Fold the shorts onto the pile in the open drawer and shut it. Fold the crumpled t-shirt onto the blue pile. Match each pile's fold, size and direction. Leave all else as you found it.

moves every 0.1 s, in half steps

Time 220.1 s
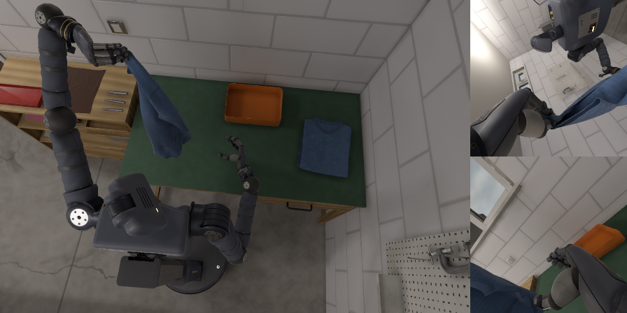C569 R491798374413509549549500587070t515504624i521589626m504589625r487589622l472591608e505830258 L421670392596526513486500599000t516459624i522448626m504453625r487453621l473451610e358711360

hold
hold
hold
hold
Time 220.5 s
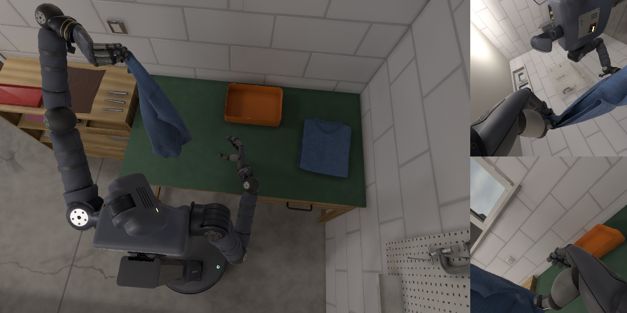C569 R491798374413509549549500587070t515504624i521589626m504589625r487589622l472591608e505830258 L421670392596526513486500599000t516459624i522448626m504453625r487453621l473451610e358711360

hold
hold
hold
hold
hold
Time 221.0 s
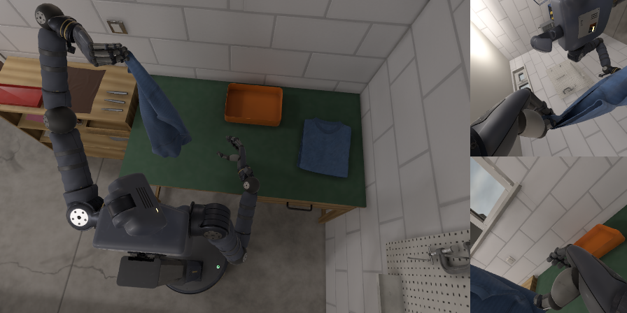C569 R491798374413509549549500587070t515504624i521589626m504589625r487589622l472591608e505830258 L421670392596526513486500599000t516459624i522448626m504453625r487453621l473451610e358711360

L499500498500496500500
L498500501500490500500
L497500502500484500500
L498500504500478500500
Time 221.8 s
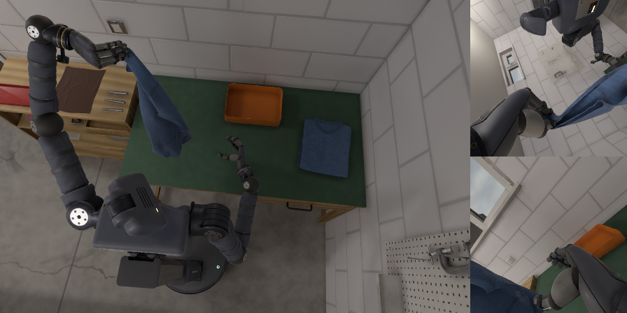C569 R491798374413509549549500587070t515504624i521589626m504589625r487589622l472591608e505830258 L421670394589526537461500592000t516459624i522448626m504453625r487453621l473451610e344715358

L498498504500468500500
L498500504500470500500
L498500504502470499500
L499498505502468499500
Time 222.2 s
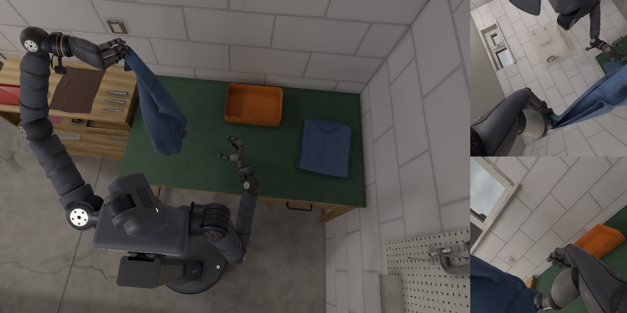C569 R491798374413509549549500587070t515504624i521589626m504589625r487589622l472591608e505830258 L420671397576526560438500579000t516459624i522448626m504453625r487453621l473451610e335716354

L499498505500470500500
L500498504500470500500
L500500504500470500500
L498500504500470500500
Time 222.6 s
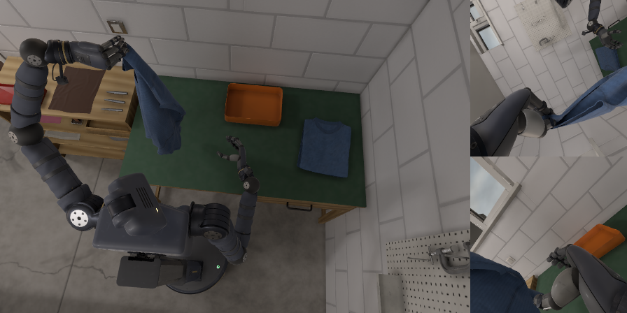C569 R491798374413509549549500587070t515504624i521589626m504589625r487589622l472591608e505830258 L419670399560526576422500562000t516458624i522447626m504453625r487453621l473451610e330714349

L498500504500468500500
L498498504502468499500
L500498504502470499500
L502498503500470500500
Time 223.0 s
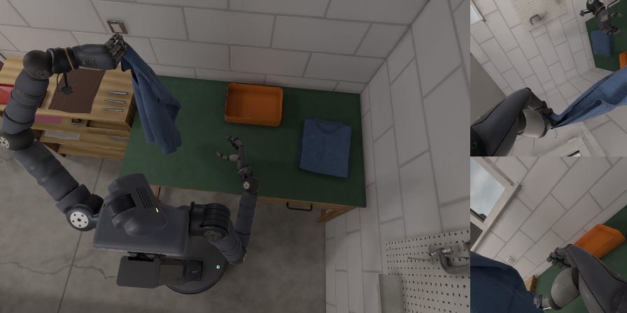C569 R491798374413509549549500587070t515504624i521589626m504589625r487589622l472591608e505830258 L418670400540526588409500542000t516458624i522447626m504453625r487453621l473451610e327709343

L502500503498468501500
L500500504500468500500
L499500503500470500500e503466470
L499498503500470500500
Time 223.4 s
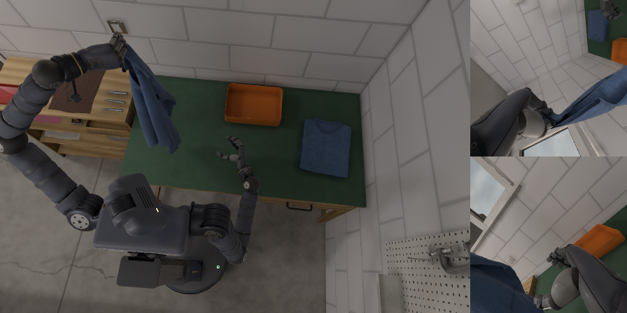C569 R491798374413509549549500587070t515504624i521589626m504589625r487589622l472591608e505830258 L417671402518526595402500519000t516458624i522447626m504453625r487453621l473451610e327703337

L500498504501468502500
L500500504501468502500
L500500504500470500500
L500500504500470500500
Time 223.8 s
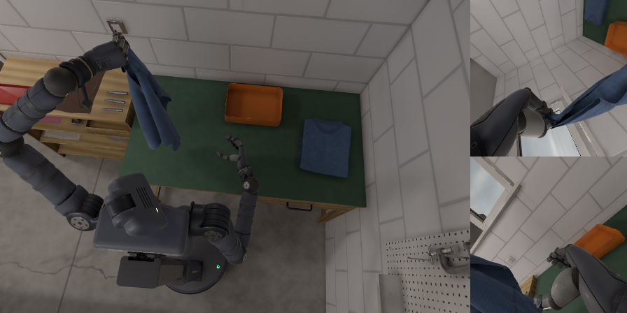C569 R491798374413509549549500587070t515504624i521589626m504589625r487589622l472591608e504830258 L416671403495526596400500495000t516458624i522447627m504453625r487453621l473451610e331696333

L499498505500468500500
L499498505500468500500
L500500504500470500500
L500500504501470502500
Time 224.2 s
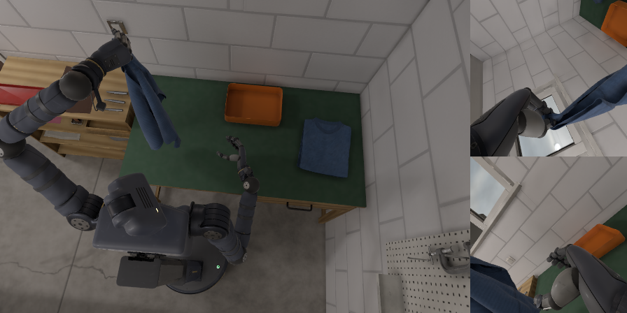C569 R491798374413509549549500587070t515504624i521589626m504589625r487589622l472591608e504830258 L415671404473527592404500472000t516458624i522447627m504453625r487453621l473451610e338689330

L499498505501468502500
L497498507502468499500e542484503
L497500507502470499500
L497500507500470500500e544490511
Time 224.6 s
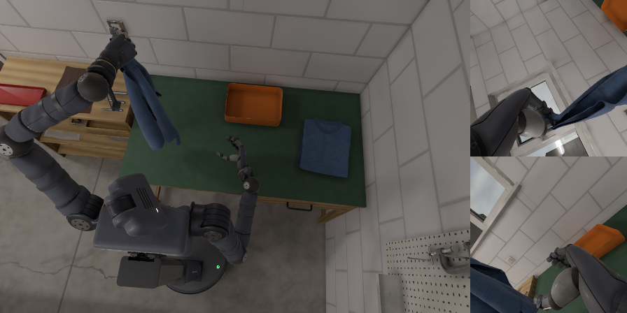C569 R491798374413509549549500587070t515504624i521589626m504589625r487589622l472591608e505830258 L414670406452526584413500450000t516457624i522447627m504453625r487453621l473451610e347685330

L499498505500468500500e547492516
L499500505500468500500
L499500505501470502500e548494511
L498498504501470502500e550500517
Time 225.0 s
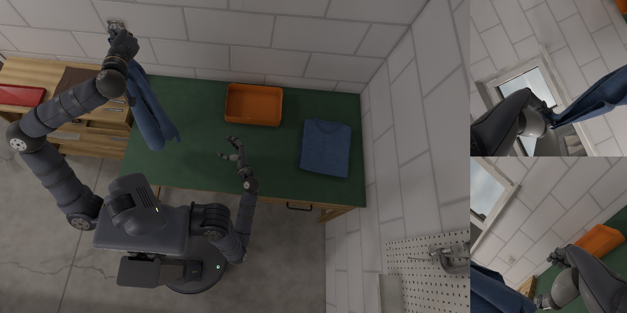C569 R491798374413509549549500587070t515504624i521589626m504589625r487589622l472591608e504830258 L412670406435526572426500433000t516457624i522446627m504453625r487453621l473451610e357684333

L496500505500472500500
L496500505500476500500
L497498502500482500500
L498498501501488502500
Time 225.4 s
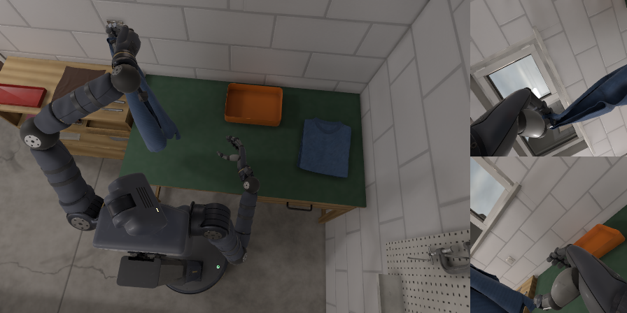C569 R491798374413509549549500587070t515504624i521589626m504589625r487589622l472591608e505830258 L411671407422526556442500419000t516457624i522446627m504453625r487453621l473451610e366683334

L500498500501494502500
hold
hold
L497500499
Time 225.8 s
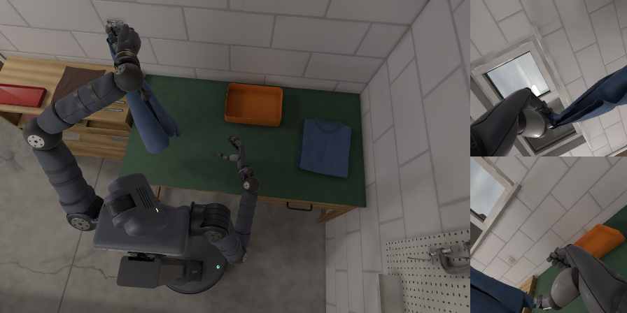C569 R491798374413509549549500587070t515504624i521589626m504589625r487589622l472591608e505830258 L411670407420526554444500417000t516457624i522446627m504453625r487453621l473451610e367683334

hold
hold
hold
hold
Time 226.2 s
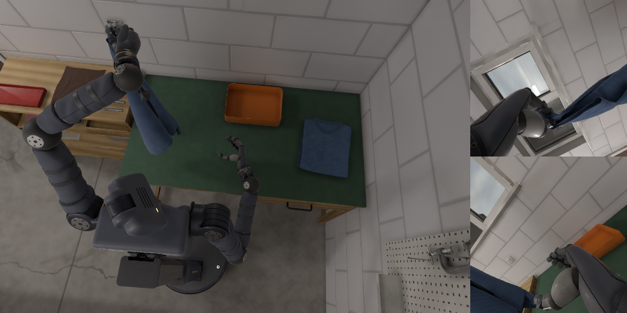C569 R491798374413509549549500587070t515504624i521589626m504589625r487589622l472591608e505830258 L411670407420526554444500417000t516457624i522446627m504453625r487453621l473451610e367683334

hold
hold
hold
hold
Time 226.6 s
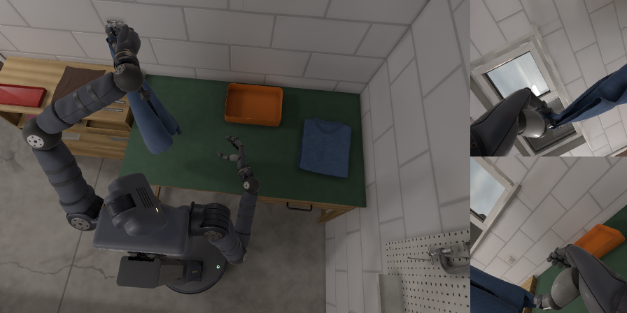C569 R491798374413509549549500587070t515504624i521589626m504589625r487589622l472591608e505830258 L411670407420526554444500417000t516457624i522446627m504453625r487453621l473451610e367683334

hold
hold
hold
hold
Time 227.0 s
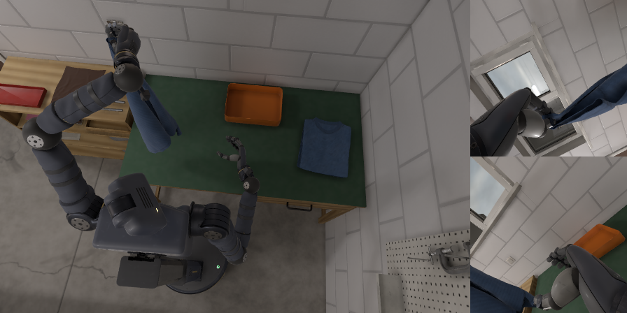C569 R491798374413509549549500587070t515504624i521589626m504589625r487589622l472591608e505830258 L411670407420526554444500417000t516457624i522446627m504453625r487453621l473451610e367683334

hold
hold
hold
hold
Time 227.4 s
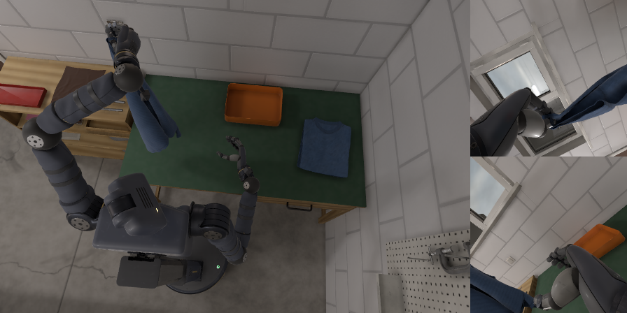C569 R491798374413509549549500587070t515504624i521589626m504589625r487589622l472591608e505830258 L411670407420526554444500417000t516457624i522446627m504453625r487453621l473451610e367683334

hold
hold
hold
hold
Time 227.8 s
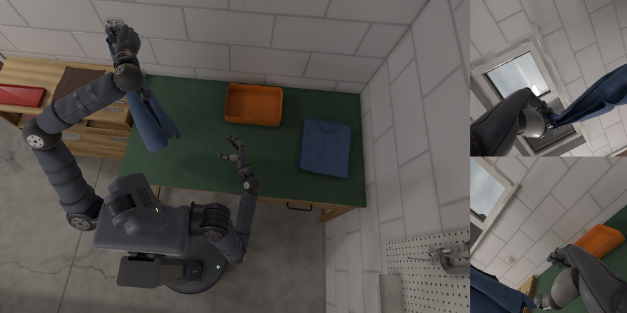C569 R491798374413509549549500587070t515504624i521589626m504589625r487589622l472591608e505830258 L411670407420526554444500417000t516457624i522446627m504453625r487453621l473451610e367683334

hold
R496504500498500504500t500503500i500498500m500497500r500497500l500495501
R490510503493500509500t500512500i500490500m500488500r500489500l500492501
R486516504489498513500m500488500r500489500
R481520504487498517500t500509500i500490500m500495500r500495500l500495500e501498495
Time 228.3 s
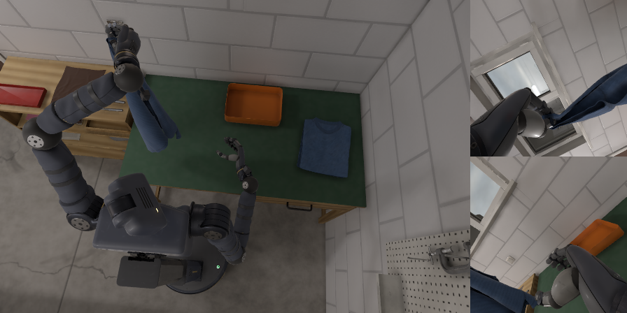C569 R489800374412505548548507587053t515513625i521582626m504580626r487581622l472584609e503830259 L411670407420526554444500417000t516457624i522446627m504453625r487453621l473451610e367683334

R475526506485498521500t500503500m500497500r500497500l500496500e510494489
R473530505482498525500t500502500i500498500m500498500e499498494
R473532505480496526500t501512498i500494499m500494499l500498500e486502499
R471530506482496525500t500503500i500498500m500499500e495500499
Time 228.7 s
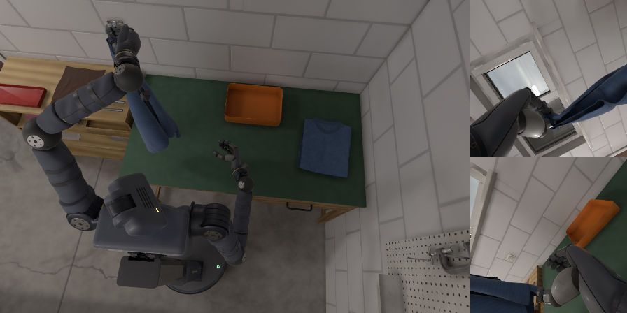C569 R484806375411496546543527586043t515518624i521576626m504576625r487578622l472580609e502830257 L411670407420526554444500417000t516457624i522446627m504453625r487453621l473451610e367683334

R471530506482498525500t500499500i500501500e507498496
R471532506480498526500e501500497
R473532505480498526500e502500499
R473530505482498525500e509498499
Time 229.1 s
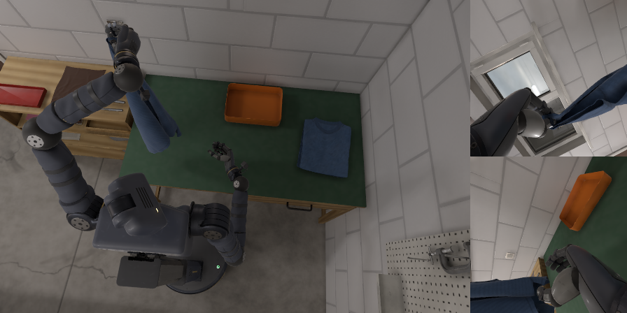C569 R477812377412485546534547581044t515518624i521577626m504577625r487578622l472580609e503830257 L411670407420526554444500417000t516457624i522446627m504453625r487453621l473451610e367683334

R472532503482496525500e501500502
R470530504482496525500t500499500e489504504
R471530506480496526500e496502505
R471530506480498526500e508500505
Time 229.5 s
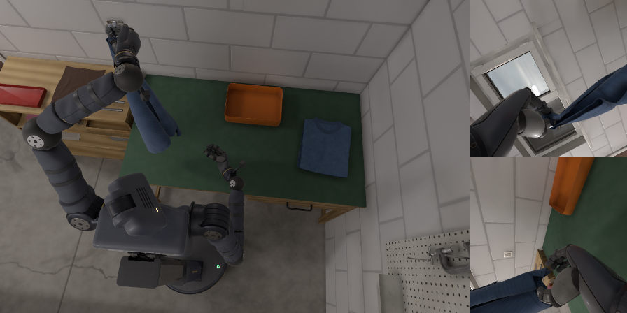C569 R472818378415475546523561575045t515517624i521577626m504577625r487578622l472580609e502830257 L411670407420526554444500417000t516457624i522446627m504453625r487453621l473451610e367683334

R471530506482498525500e500502504
R472530503481496523500e488504507
R470530504482496525500e498502508
R470532504480498526500e510500508
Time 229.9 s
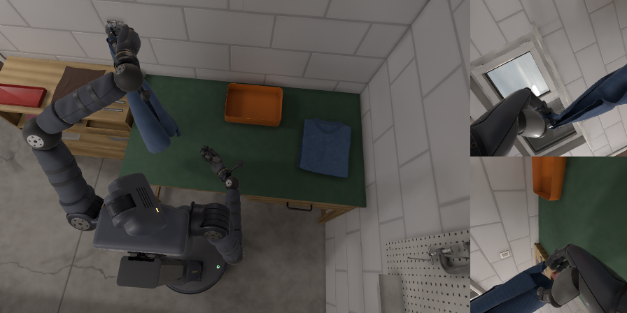C569 R464825379420465549506576565045t515517624i521577626m504577625r487578622l472580609e502830259 L411670407420526554444500417000t516457624i522446627m504453625r487453621l473451610e367683334

R470532504480498526500e501502509
R471530506482496525500
R471528506482496525500e496504512
R472530503480498526500e507502512
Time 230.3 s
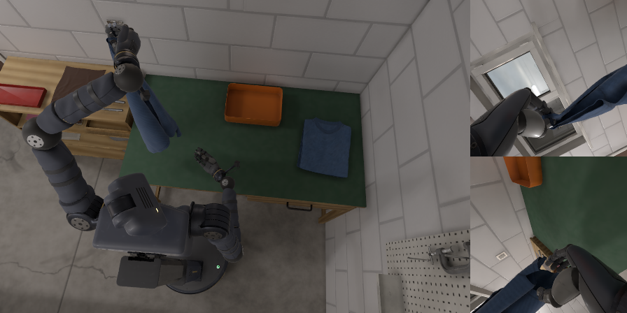C569 R458832380427457553489584553045t515517624i521577626m504577625r487578622l472580609e501831261 L411670407420526554444500417000t516457624i522446627m504453625r487453621l473451610e367683334

R472532503479498524500
R472530503481496523500
R472526503483496522500e497504514
R476522503486498520500e511502514
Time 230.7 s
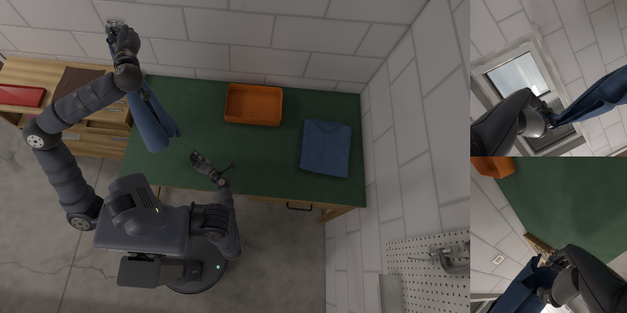C569 R452838381434452558471587540045t515517624i521577626m504577625r487578622l472580609e500832264 L411670407420526554444500417000t516457624i522446627m504453625r487453621l473451610e367683334

R485516502489500513500e506500510
R489512502493500509500e497502507
R494506501496498505500e496502505
Re499500503
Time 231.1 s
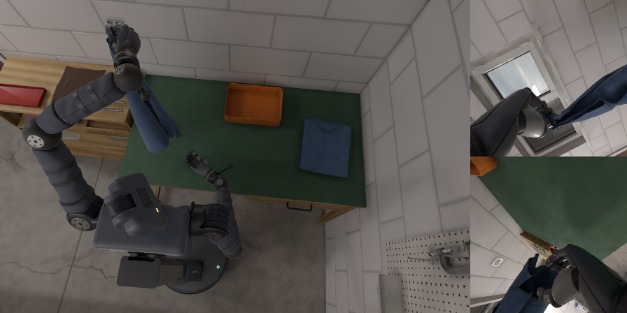C569 R449841382438450560464587535045t515517624i521577626m504577625r487578622l472580609e501832265 L411670407420526554444500417000t516457624i522446627m504453625r487453621l473451610e367683334

R500498500500500500500
hold
hold
hold
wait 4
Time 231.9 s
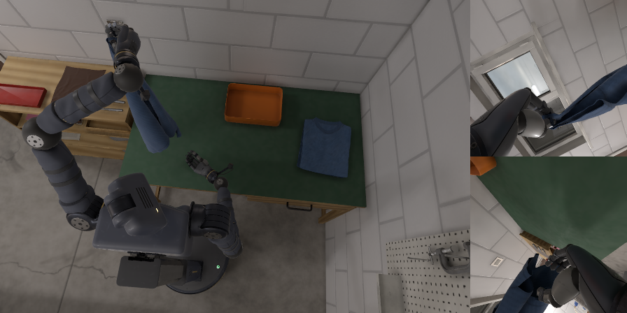C569 R449841382438450560464587535045t515517624i521577626m504577625r487578622l472580609e501832265 L411670407420526554444500417000t516457624i522446627m504453625r487453621l473451610e367683334

R497500502501496502500
R493500504503492505500
R488496507504486507500
R486494511503482510500
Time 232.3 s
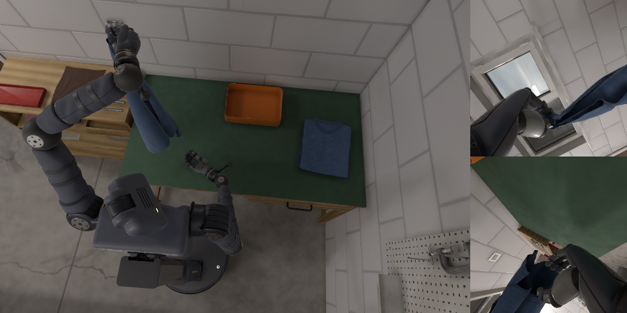C569 R447840383435446554458584534045t515517624i521577626m504577625r487578622l472580609e500833268 L411670407420526554444500417000t516457624i522446627m504453625r487453621l473451610e367683334

R482494513504478511500
R479490512507474512500e510504552
R478488513508474514500e519500559
R479488515508474514500e512500558
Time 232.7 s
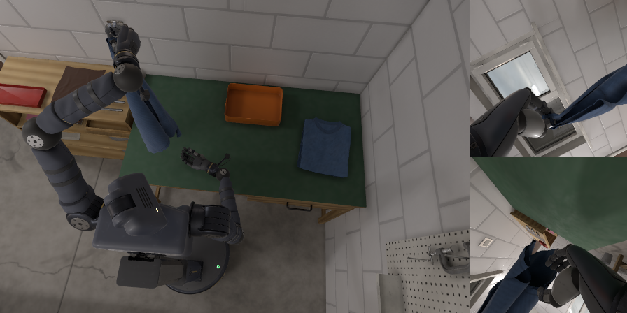C569 R442838385432437538444578528045t515517624i521577626m504577625r487578622l472580609e502834279 L411670407420526554444500417000t516457624i522446627m504453625r487453621l473451610e367683334

R478486513506474513500
R477482512506474513500
R474480511508474514500e498494559
R474482511508474514500e505490562
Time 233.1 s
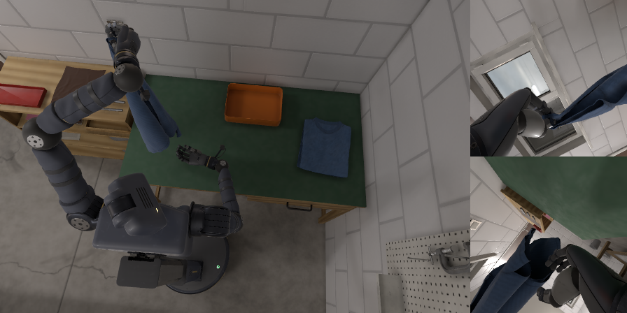C569 R438834387433429524432571521045t515517624i521577626m504577625r487578622l472580609e501833292 L411670407420526554444500417000t516457624i522446627m504453625r487453621l473451610e367683334

R477482509507476512500e498490559
R477480509506478510500
R472474508504486507500
R471470506
